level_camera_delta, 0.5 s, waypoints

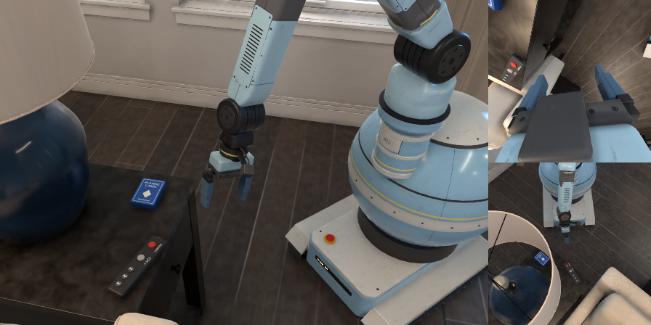R -46 782 742, -19 96 -21, 83 27 48, 94. Camera 1520, 0 67 74, 100 0 0

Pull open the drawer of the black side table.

R480577451546455528500
